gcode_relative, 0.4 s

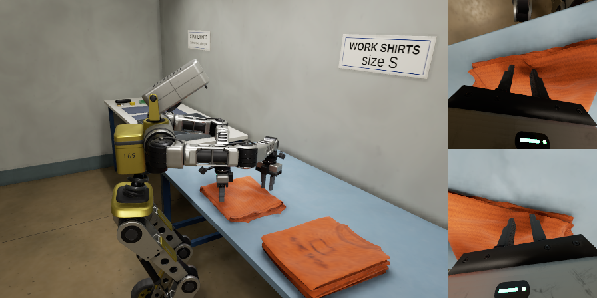R 526 -52 51, 0 0 -100, 63 -78 0, 30. L 297 -111 51, 0 0 -100, 17 98 0, 33. Base. Camera 10 -1324 724, 22 91 -34, 97 -23 2

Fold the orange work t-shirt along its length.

T1 G91 G1 X-17.2 Y41.3 Z3.7 A0.0 B-0.1 C14.1 S30.3
T2 G91 G1 X0.2 Y44.4 Z2.7 A0.3 B0.3 C-14.1 S33.0
